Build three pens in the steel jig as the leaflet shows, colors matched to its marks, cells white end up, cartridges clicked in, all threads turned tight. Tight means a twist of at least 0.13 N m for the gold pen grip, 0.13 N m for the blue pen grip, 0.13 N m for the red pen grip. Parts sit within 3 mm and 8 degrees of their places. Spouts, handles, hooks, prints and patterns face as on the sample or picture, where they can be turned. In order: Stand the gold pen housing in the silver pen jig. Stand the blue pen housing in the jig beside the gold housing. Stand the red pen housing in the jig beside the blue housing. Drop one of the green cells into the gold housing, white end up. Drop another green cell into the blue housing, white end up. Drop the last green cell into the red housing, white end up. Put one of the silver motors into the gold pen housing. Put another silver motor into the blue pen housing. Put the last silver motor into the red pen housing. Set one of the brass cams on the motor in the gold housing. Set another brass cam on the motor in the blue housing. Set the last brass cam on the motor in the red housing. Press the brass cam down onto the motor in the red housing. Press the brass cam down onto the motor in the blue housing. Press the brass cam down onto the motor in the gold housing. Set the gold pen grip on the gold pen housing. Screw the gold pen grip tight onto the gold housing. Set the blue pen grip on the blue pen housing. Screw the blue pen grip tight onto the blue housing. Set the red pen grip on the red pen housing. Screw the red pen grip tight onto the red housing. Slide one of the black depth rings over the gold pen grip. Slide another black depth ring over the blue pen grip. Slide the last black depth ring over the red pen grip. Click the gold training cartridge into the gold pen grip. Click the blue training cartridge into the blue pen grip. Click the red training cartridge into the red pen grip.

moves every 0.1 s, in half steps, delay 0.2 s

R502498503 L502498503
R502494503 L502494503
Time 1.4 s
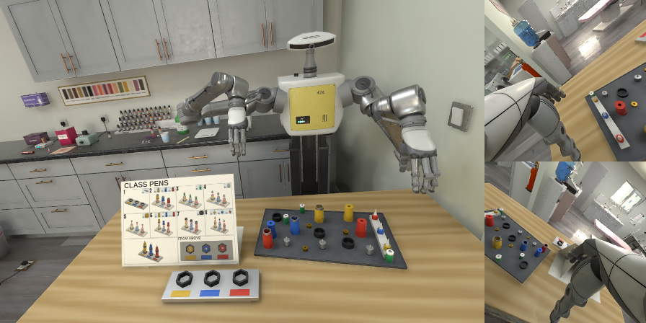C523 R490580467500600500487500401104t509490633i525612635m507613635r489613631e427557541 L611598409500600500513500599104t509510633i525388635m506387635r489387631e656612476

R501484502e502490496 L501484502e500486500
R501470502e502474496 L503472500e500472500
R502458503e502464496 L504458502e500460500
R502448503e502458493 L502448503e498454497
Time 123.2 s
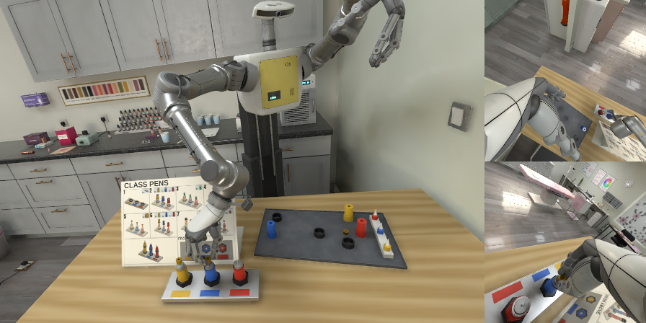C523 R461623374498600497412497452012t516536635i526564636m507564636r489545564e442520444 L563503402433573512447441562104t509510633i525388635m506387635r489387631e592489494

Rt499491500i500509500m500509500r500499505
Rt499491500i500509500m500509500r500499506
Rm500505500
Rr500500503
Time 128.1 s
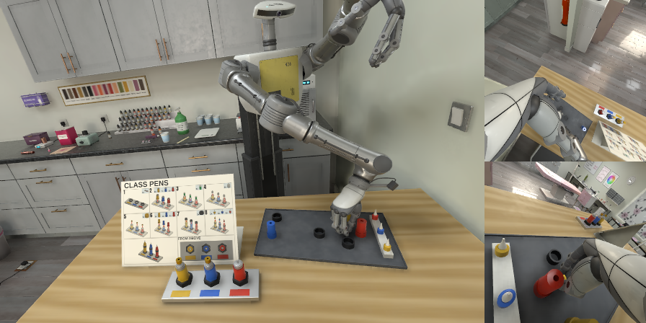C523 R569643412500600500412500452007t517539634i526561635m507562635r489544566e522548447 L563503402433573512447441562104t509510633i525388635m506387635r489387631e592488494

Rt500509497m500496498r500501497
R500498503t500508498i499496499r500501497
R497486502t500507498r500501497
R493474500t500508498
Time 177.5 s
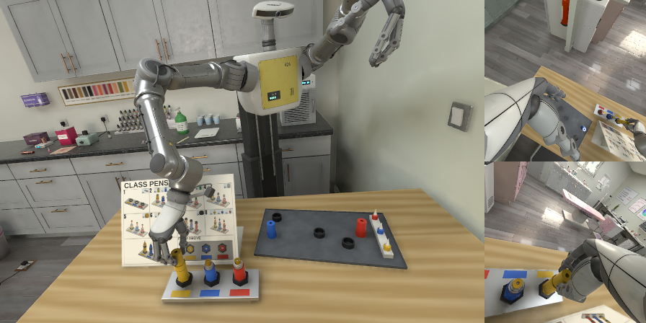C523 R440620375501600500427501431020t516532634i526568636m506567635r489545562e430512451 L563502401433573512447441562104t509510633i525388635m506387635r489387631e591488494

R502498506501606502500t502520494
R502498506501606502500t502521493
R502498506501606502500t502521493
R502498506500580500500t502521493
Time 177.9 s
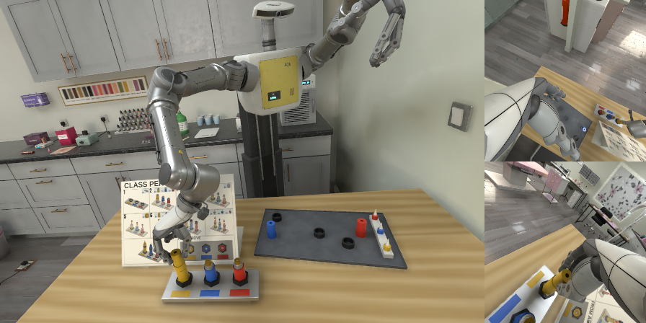C523 R440620375500600500400500501020t515532634i526568636m506567635r489547560e444522443 L563502401433573512447441562104t509510633i525388635m506387635r489387631e591488494

R502498506500538500500t501521493
Rt501521493
Rt501521493
Rt501521493
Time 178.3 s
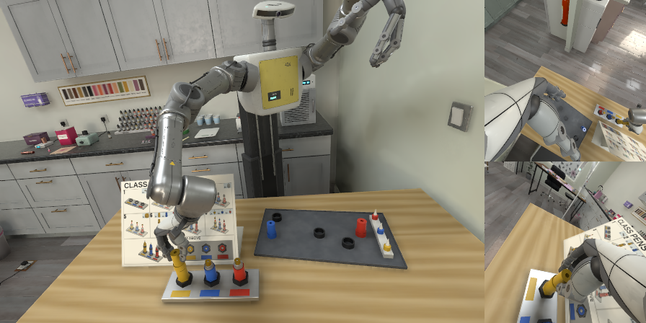C523 R440620375500600500411500545020t516532634i526568636m506567635r489547560e451529441 L563502401433573512447441562104t509510633i525388635m506387635r489387631e591488494

Rt501521493
Rt501521493
Rt501521493
R500498503t501521494
Rt501521494
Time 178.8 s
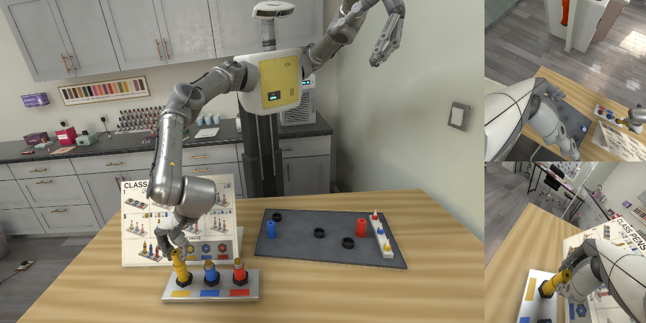C523 R440620375500600500411500545020t516532634i526568636m506567635r489547560e451529440 L563502401433573512447441562104t509510633i525388635m506387635r489387631e591488494

Rt501521494
Rt501521493
Rt501515496i499492498m500494498
R501498504500504500500t500504499i500498499m500498499
R501498504500506500500t500499500i500501500m500501500
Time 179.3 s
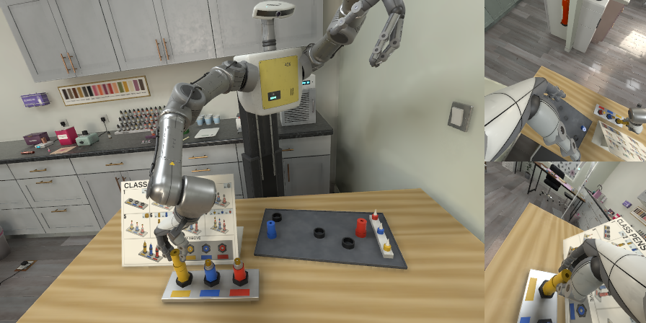C523 R440620375500600500411500545020t515532634i526568636m506567635r489547560e452530440 L563502401433573512447441562104t509510633i525388635m506387635r489387631e591488494

hold
Ri500501500m500501500
Rt500499500i500501500m500501500
R499498506500490500500t500497500i500504500m500503500
R501496504500452500500m500504500
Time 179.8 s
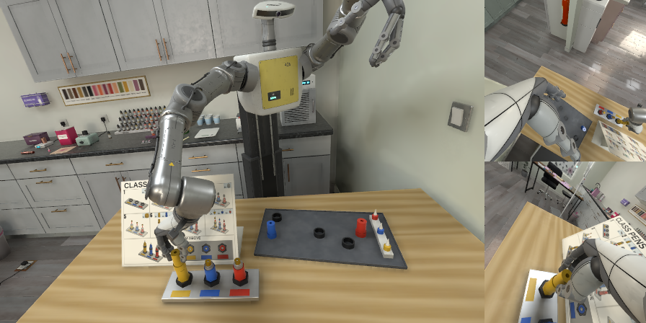C523 R440620375500600500412500547024t515530634i526569636m506569635r489547560e452531440 L563502401433573512447441562104t509510633i525388635m506387635r489387631e591488494

R500494503500414500500t500497500i500502500m500502500
R499494506500396500500t500499500i500502500m500501500r500499503
R502494506500394500500t500501500m500501500r500499505
R504496505499394498500i499501500r500499506e446452531
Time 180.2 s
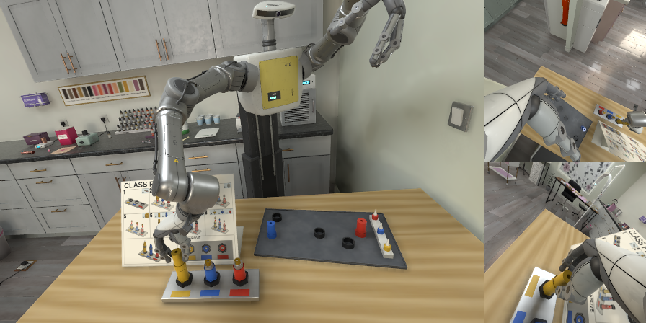C523 R440620375500600500400500506030t515526634i526573636m506572635r489547560e442520444 L563502401433573512447441561104t509510633i525388635m506387635r489387631e591488494

R502496503499394498500r500499505
R502496503499394498500r500498504
R501498504500396500500r500498504
R498498504499410498500
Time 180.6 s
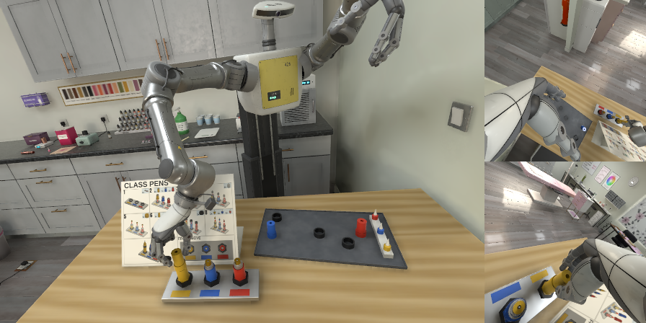C523 R440620375500600500425500434030t515527634i525574636m506573635r489545567e429511452 L563502402433573512447441562104t509510633i525388635m506387635r489387631e592488494

R498496504499424498500
R500496503499436498500r500500501e482500516
R501496502499458498500
R499494498
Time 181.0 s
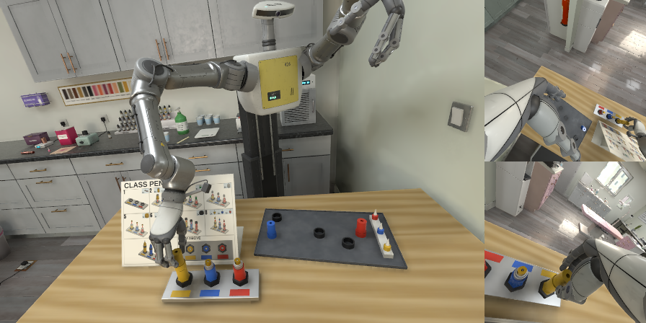C523 R440620376499600501478501402030t515528634i525574636m506573635r489543571e421509458 L562502402433573512447441562104t509510633i525388635m506387635r489387631e592488494

hold
hold
R502498506499496498500t500501500i500498500m501499500
R502496506499490498500t501505500i500494500m501496500
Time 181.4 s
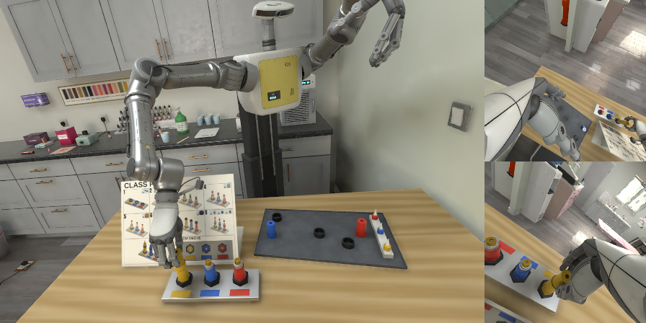C523 R440620375500600501491500400030t515527634i525574636m506573635r489543571e421509459 L563502401433573512447441562104t509510633i525388635m506387635r489387631e592488494

Rm500495500
Rt501504500i500494500m500495500
Rt500499500i500499500m500495500
R504498505m500498500
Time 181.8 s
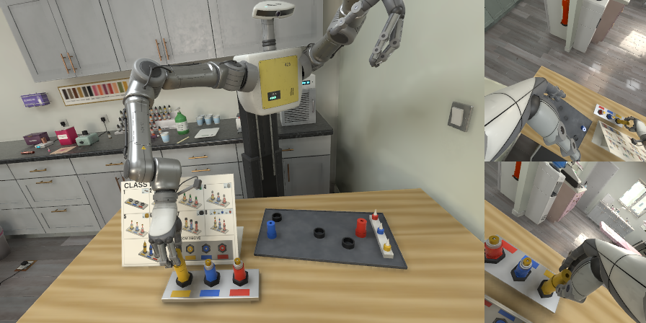C523 R440620375500600500495500400023t515530634i525570636m507569635r489543571e420509460 L563502402433573512447441562104t509510633i525388635m506387635r489387631e592488494

Rt501509498i500495499m500498499r500500499
Rt502518495i499491497m499495497r500500497
R503498508500506500500t502518495
R505498506500518500500t502516496i498491498m500494498r500500497
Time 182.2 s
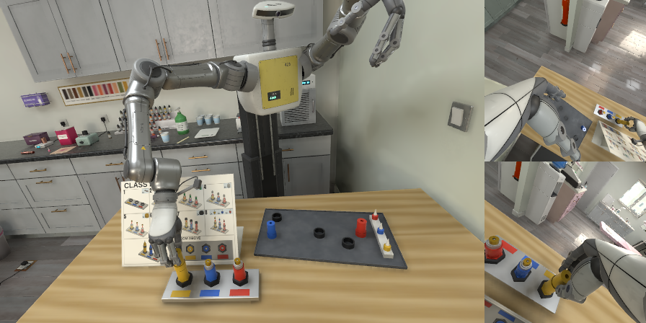C523 R440620375500600500495500400022t515530634i526568636m507568635r489543571e420509460 L563502401433573512447441562104t509510633i525388635m506387635r489387631e592488494

R504498505501542502500t501516496i498491497m500494498r500500497
R502498503501562502500t501517495i499490497m500493498r500500497
R502498503500578503500t502520494i499489496m499492497r500500497
R502496503500590503500t502522493i498488496m500491496r500501497
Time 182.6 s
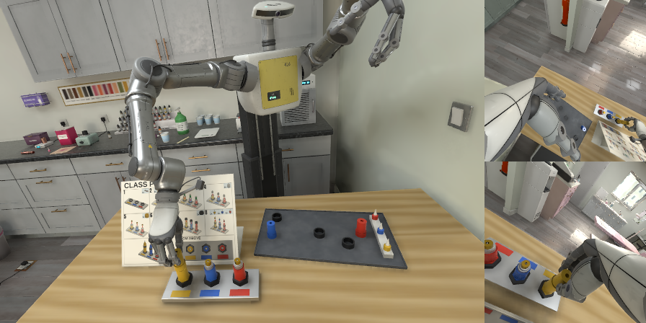C523 R440620375501600501474501403020t515531634i525568636m507567635r489543566e423508457 L563502402433573512447441562104t509510633i525388635m506387635r489387631e592488494

R500498503500600503500t502522493r500501497
R500498503501606502500t502522493r500501497
R501498504501606502500t502522493m499492497r500501498
R502498506501606502500t502522493
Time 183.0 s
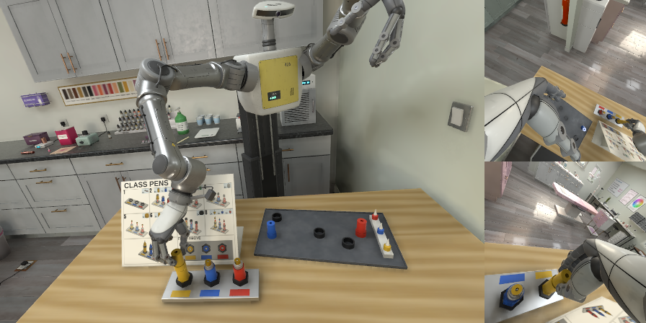C523 R440620375501600500420500440020t515531634i526567636m507567635r489544563e433513449 L563502401433573512447441562104t509510633i525388635m506387635r489387631e592488494

R502498506501606502500t502522493r500502499
R501498504501606502500t502522493
R502498506500594500500t502522493
R503498508500556500500t502522493
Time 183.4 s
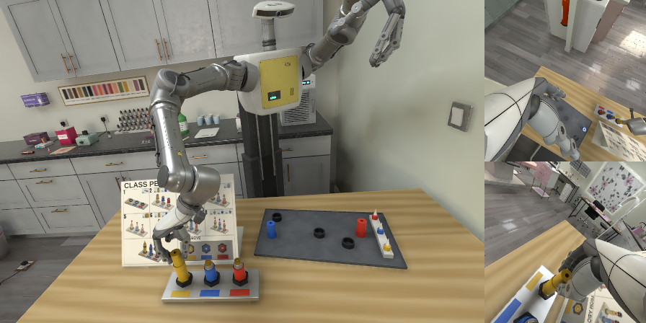C523 R440620375500600500401500512020t515531634i526567636m506567635r489546561e446524442 L563502401433573512447441562104t509510633i525388635m506387635r489387631e592488494

R502498506t502522493
Rt502522493
Rt502522493
R501498504500500500500t501514496i499492498m500495498
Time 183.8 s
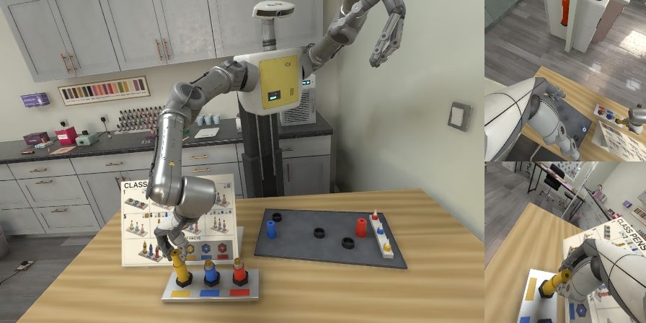C523 R440620375500600500411500545020t515532634i526567636m506567635r489547560e451529440 L563502401433573512447441562104t509510633i525388635m506387635r489387631e592488494

R501498504500504500500t500503499i500498499m500499499
R501498504500506500500t500499500i500501500m500501500
hold
R501496504i500501500m500501500
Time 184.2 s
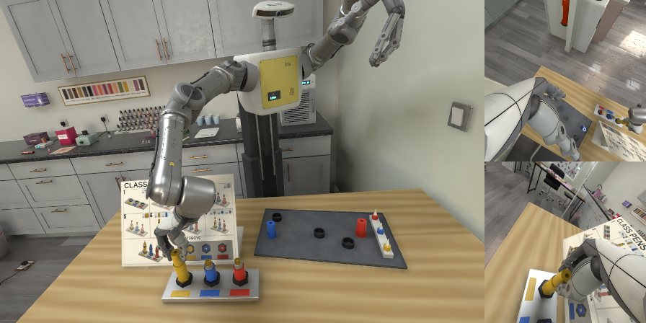C523 R440620375500600500411500546021t515530634i526568636m506567635r489547560e452530440 L563502401433573512447441562104t509510633i525388635m506387635r489387631e592488494

Rt500499500i500501500m500501500
R501496504498488501500t500497500i500504500m500504500
R500498503498448501500
R500496503500410500500i500502500m500502500
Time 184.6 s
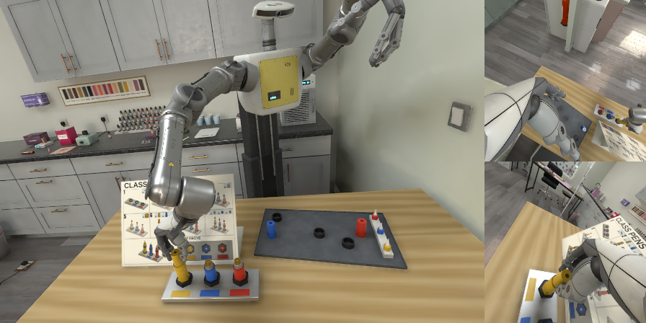C523 R440620375500600500409500540027t515528634i526571636m506571635r489547560e452529440 L563502401433573512447441562104t509510633i525388635m506387635r489387631e592488494

R501494504500394500500t500501500i500502500m500502500r500498504
R502494506500394500500i500501500r500497507
R502494506500394500500r500497507
R501496504499392498500r500499505e442464536
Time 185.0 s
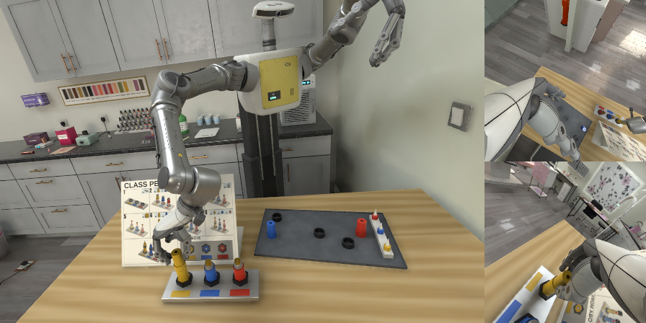C523 R440620375500600500403500476030t515527634i526573636m506573635r489545564e438517446 L563502402433573512447441562104t509510633i525388635m506387635r489387631e592488494

R501496502499392498500
R502496503499398498500r500500502
R501496504499412498500r500500502
R499498506499426498500
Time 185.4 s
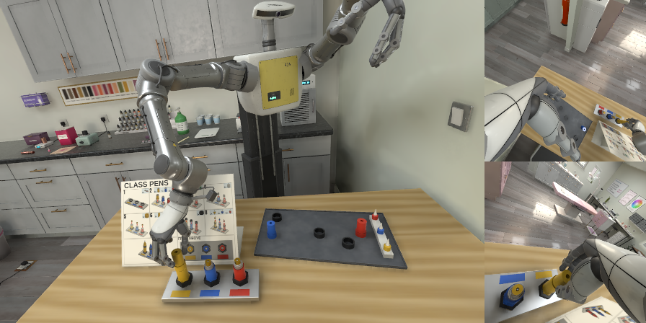C523 R441620375500600501455500411030t515528634i526574636m506573635r489543570e426510455 L563502401433573512447441561104t509510633i525388635m506387635r489387631e591488494

R500496503499438498500r500500501e487500510
R500496500499462498500
R499494498
R500498503499498498500
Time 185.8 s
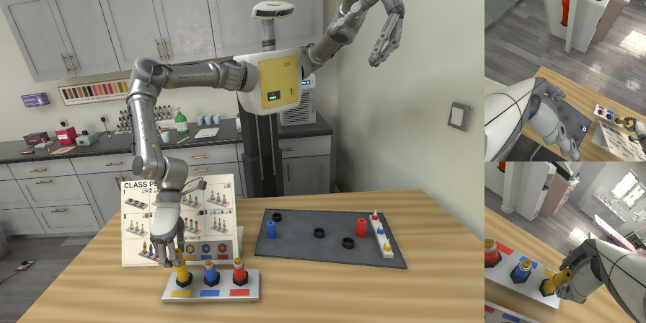C523 R440620375499600500490500401030t515528634i526574636m506573635r489543571e421508458 L562502402433573512447441562104t509510633i525388635m506387635r489387631e592488494

hold
hold
hold
hold
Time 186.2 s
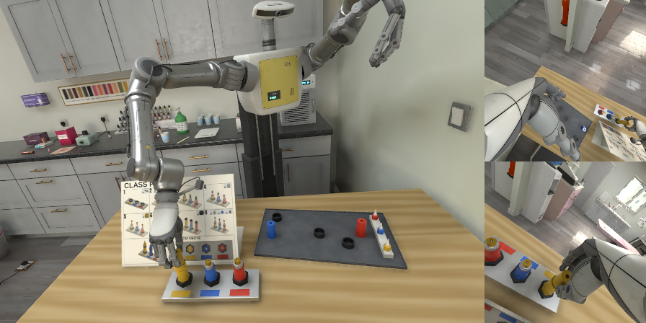C523 R440620375500600500491500400030t515528634i526574636m506573635r489543571e421508459 L563502401433573512447441562104t509510633i525388635m506387635r489387631e592488494

hold
R502496506
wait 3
R505498506500494500500t501503500i500495500m500498501
R505498506500490500500t501505500i500494500m500496501
Ri500494500m500495500
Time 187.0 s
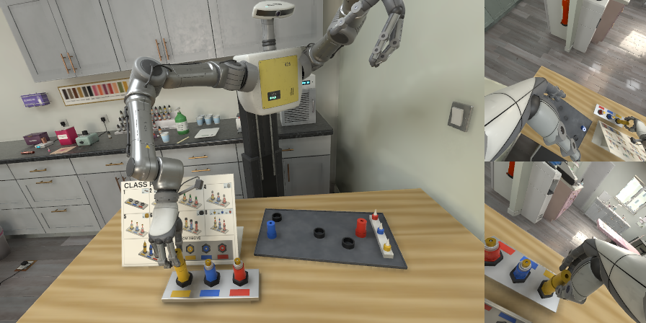C523 R440620375500600500491500400029t515528634i526573636m506573635r489543571e421508459 L563502401433573512447441562104t509510633i525388635m506387635r489387631e592488494

R501496504t500499500i500494500m500494500
Rt500499500i499499500m500494500
Rt501506499i499497499m500498499
Rt502517496i499494498m500497498r500500498
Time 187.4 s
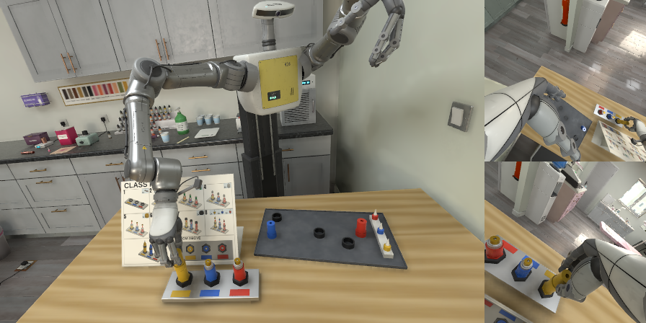C523 R440620375500600500495500400023t515528635i526567636m506567636r489543571e420509459 L563502401433573512447441562104t509510633i525388635m506387635r489387631e592488494

Rt502520495i499492498m500496497r500500497
R505498506500506500500t502517495i499492497m500494497r500500497
R505498506500518500500t501516496i498490497m500492497r500500497
R505498506501540502500t501516496r500500497
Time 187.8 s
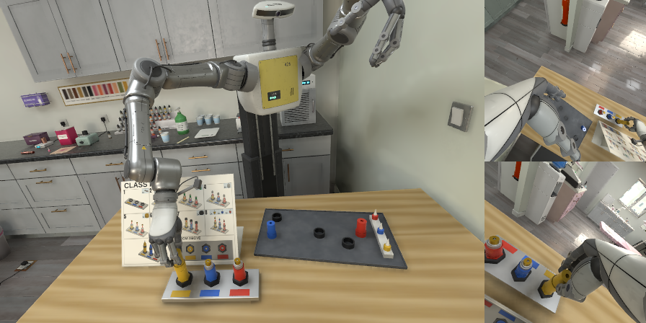C523 R440620375500600500494500400020t515532634i526568636m507568635r489543569e420509459 L563502401433573512447441562104t509510633i525388635m506387635r489387631e592488494

R501498504500562503500t502518495i498489497r500500497e523510480
R502496503498578501500t502521493i498488496m499491496r500501497
R502498503498592501500t502522493i498487496m499490496r500501497
R500498503501600502500t502522493r500501497
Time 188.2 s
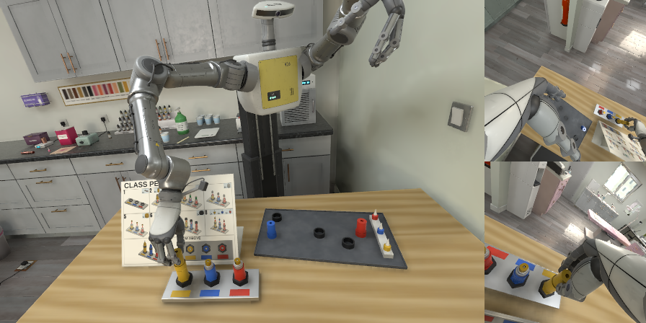C523 R440620375500600500462500408020t515532634i526567636m507568635r489544565e424509456 L563503401433573512447441561104t509510633i525388635m506387635r489387631e591488494

R502498503501604502500t502522493e573534447
R502498503501606502500t502522493r500501498
R502498503501608502500t502522493
R501498504501608502500t502522493r500502499
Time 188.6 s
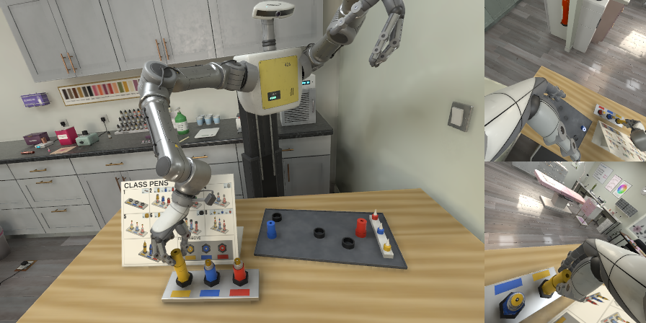C523 R440620375501600500410501456019t515532634i527567636m506567635r489545562e436514447 L563502402433573512447441562104t509510633i525388635m506387635r489387631e592488494

R501498504501606502500t502522493
R502498506501594502500t502522493
R503498508500556500500t502522493
Rt502522493
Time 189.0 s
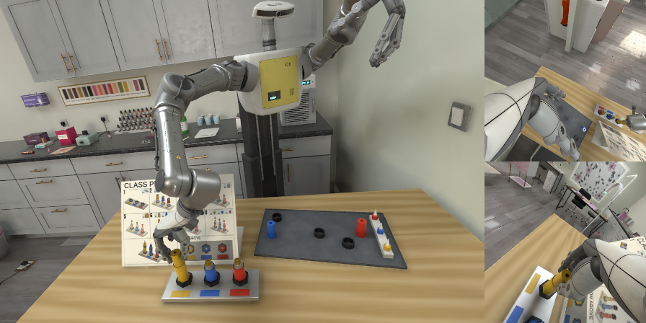C523 R440620375500600500405500530019t515532634i527567636m506567635r489547560e450527441 L563502401433573512447441562104t509510633i525388635m506387635r489387631e592488494

Rt502522493
Rt502522493
Rt502522493
Rt501515496i498492498m500494498
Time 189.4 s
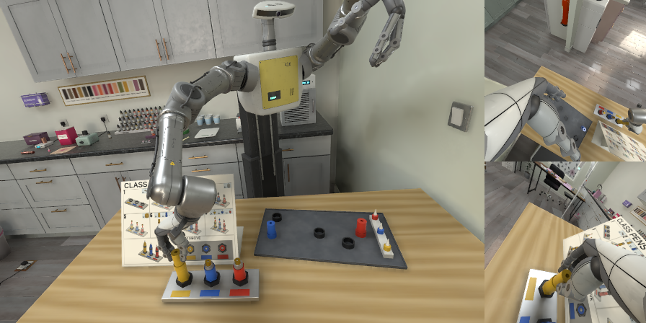C523 R440620375500600500411500545019t515532634i527567636m506567635r489547560e451529440 L563502402433573512447441562104t509510633i525388635m506387635r489387631e592488494

R501498504500504500500t500503499i500498499m500498499
R501498504500506500500t500499500i500501500m500501500
hold
Rt500500499i500501500m500501500
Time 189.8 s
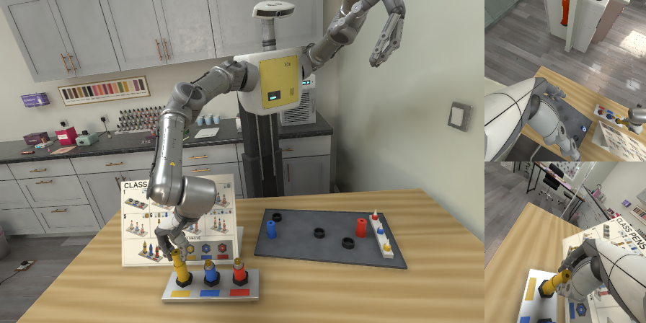C523 R440620375500600500412500547022t515530634i527568636m506568635r489547560e452530440 L563502401433573512447441562104t509510633i525388635m506387635r489387631e592488494

Rt500499500i500501500m500501500
R501498504500488500500t500497500i500504500m500504500
R500496503500448500500t499496500i499506500m500505500r500498504
R500494503500410500500t500498500i499504500m500503500r500497507
R499494506500394500500t500501500r500497507
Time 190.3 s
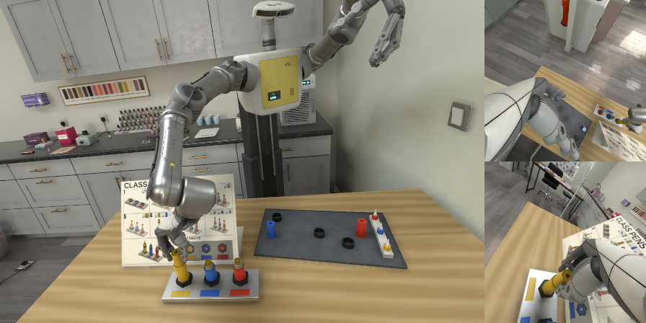C523 R440621375500600500409500540027t515528634i527571636m506571635r489547560e449527441 L563502401433573512447441562104t509510633i525388635m506387635r489387631e592488494

R502494506500394500500m501500500r500499506
R502494506500394500500i500499499r500500504
R502496503499392498500r500500503e444464535
R501498502499392498500
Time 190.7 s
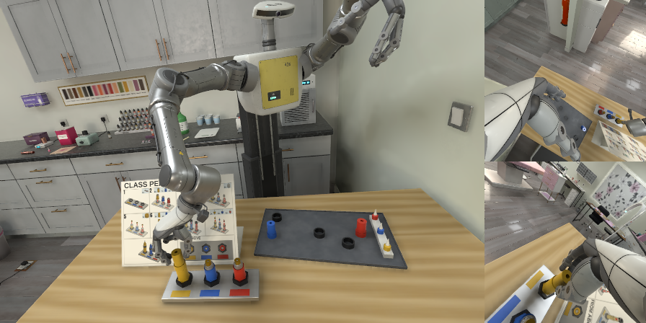C523 R440620375500600501406500467030t515528634i526574636m507573635r489544569e435514448 L563502402433573512447441562104t509510633i525388635m506387635r489387631e592488494

R500496503499398498500
R499496506499414498500
R501496504499426498500
R501496502499436498500e487502510
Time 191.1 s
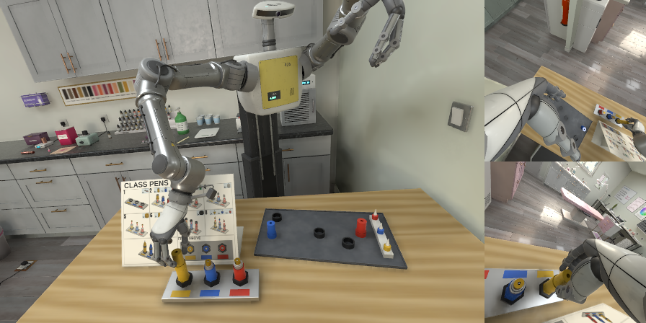C523 R440620375499600501455500411029t515528634i526573635m507573635r489543571e424509456 L563502401433573512447441562104t509510633i525388635m506387635r489387631e592488494

R498496501499462498500
R497494500
R500496503499498498500
hold
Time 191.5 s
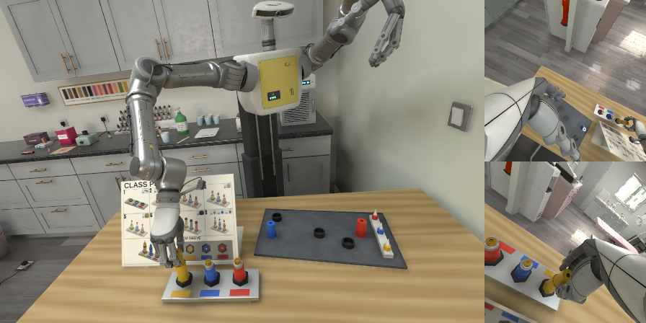C523 R441620375499600501490501400029t515528634i526573635m507573635r489543571e421508458 L563502401433573512447441562104t509510633i525388635m506387635r489387631e592488494

hold
R502498506500496500500t500502500m500498500
R502498506500490500500t501505500i500496500m500495500
Rm500495500
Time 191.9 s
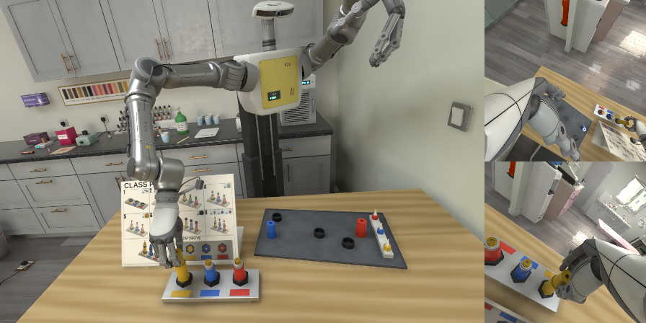C523 R440620375500600500491500400029t515528634i526573635m507573635r489543571e421508459 L563502401433573512447441562104t509510633i525388635m506387635r489387631e592488494

Rt501505500i500496500m500495500
Rt500499500i500496501m500499500
Rt500504499i499499500m500497499
Rt501513496i499496498m499494497r500500498
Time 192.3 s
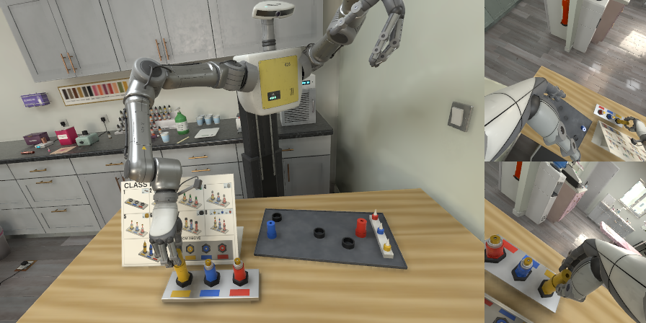C523 R440620375500600500495500400023t515530635i526570635m507569636r489543571e420509459 L563502401433573512447441562104t509510633i525388635m506387635r489387631e592488494

Rt502522494i499493497m499491496r500500497
R504498505500508500500t502523493i499491497m499490496r500500497
R504498505500518500500t502521493m500489496r500500497
R505498506500540500500t502521493r500500497
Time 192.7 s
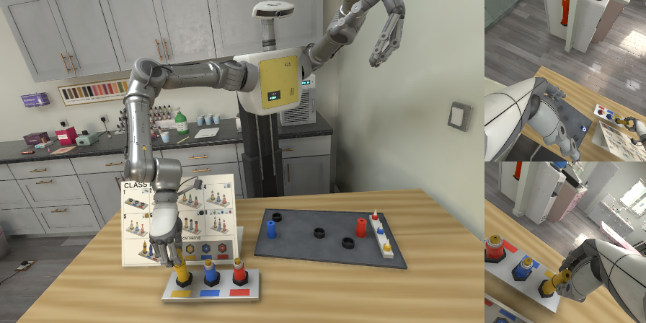C523 R440620375500600500495500400020t516532634i526569635m506568635r489544569e421509459 L563502401433573512447441562104t509510633i525388635m506387635r489387631e592488494

R502498506498562501500t502521493r500500497
R501496502498578501500t501520493i498490497r500500497
R501496502500592503500t501520493r500501497
R501498502501602502500t501520493r500501497
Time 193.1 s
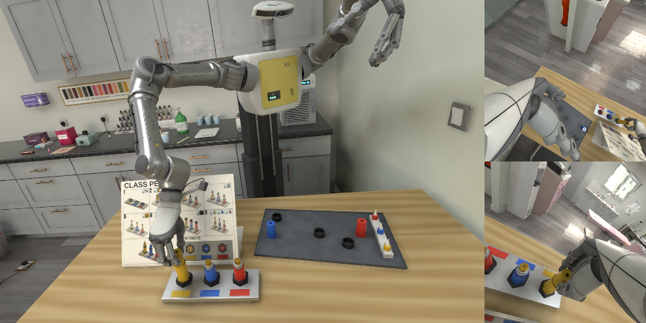C523 R440620375501600500462500407020t516533634i526569635m507568635r489544565e425508455 L563502402433573512447441562104t509510633i525388635m506387635r489387631e592488494

R502498503501606502500t501520493
R501498504501606502500t501521493r500501498
R502498506501606502500t501521493
R502498506501606502500t501521493r500501499
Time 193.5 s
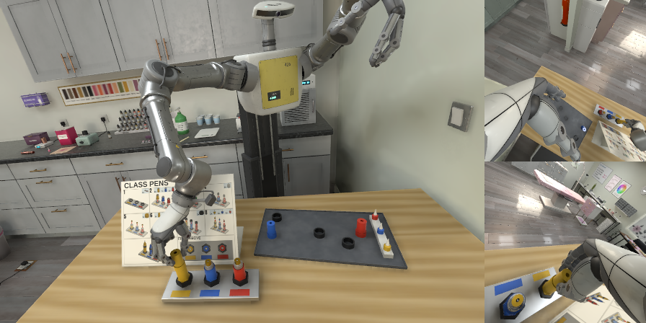C523 R440620375501600500406500465020t516533634i526569635m507568636r489545561e436514447 L563502401433573512447441562104t509510633i525388635m506387635r489387631e591488494

R502498506501606502500t501520493r499501499
R502498506500594500500t501520493
R504498505500556500500t501520493
Rt501520494
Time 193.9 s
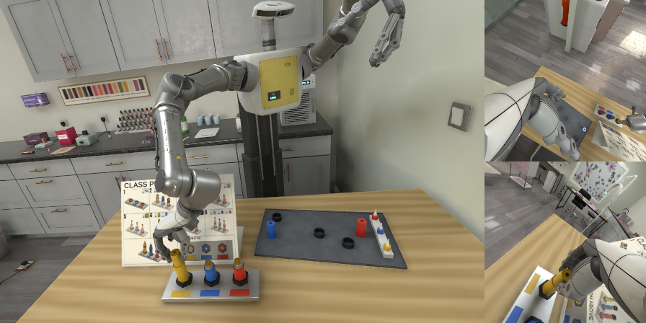C523 R440620375500600500405500530020t516533634i526569635m507568636r489546560e450527441 L563502401433573512447441562104t509510633i525388635m506387635r489387631e592488494

R500498507500502500500t501520494
Rt501520494
R501498504t501521493
Rt501521493
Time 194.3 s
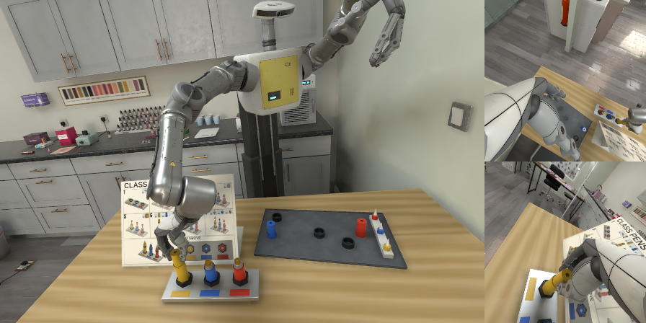C523 R440620375500600500411500545020t516532634i526568635m507568636r488546560e452529440 L563502401433573512447441562104t509510633i525388635m506387635r489387631e592488494

Rt500514496i499494498m500493497
R501498504500504500500t500503500i500499500m500498500
R501498504500506500500t500499500i500501500m500501500
hold
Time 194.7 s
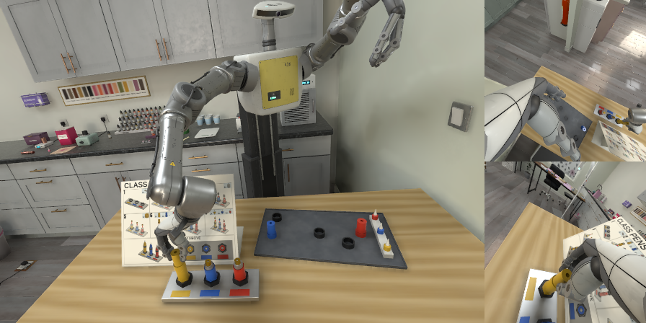C523 R440620375500600500411500545020t516532634i526569635m507568635r488546560e452530440 L563502401433573512447441562104t509510633i525388635m506387635r489387631e592488494

Rt500500499i500501500m500501500
Ri500501500m500501500
R499496506498486501500t500498500i500503500m500503500
R498496504498448501500m500503500
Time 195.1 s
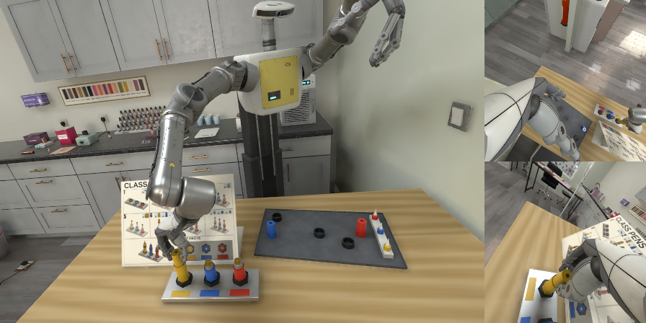C523 R440621375500600500412500547024t515530634i526570635m507570636r488546560e453530440 L563502401433573512447441562104t509510633i525388635m506387635r489387631e591488494

R500494503500412500500t500498500i500501500
R501494504500396500500
R502494506500394500500
R504496505500392500500t500501500
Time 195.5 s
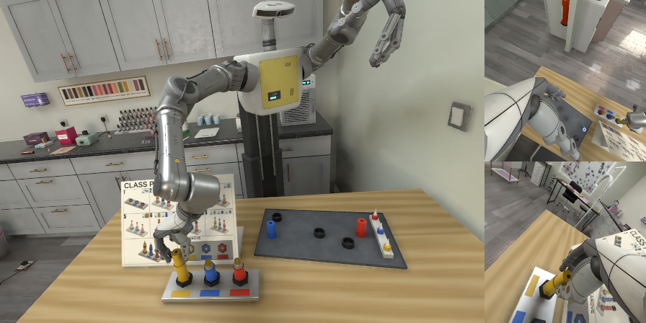C523 R440621375500600500400500505029t515527634i526572635m507573636r488546560e442519444 L563502401433573512447441562104t509510633i525388635m506387635r489387631e592488494

R502496503499392498500r500500501
R502496503499392498500i500501500m500501500r500498505e443470541
R500496503499398498500r501497507
R501496504500412500500r501498507
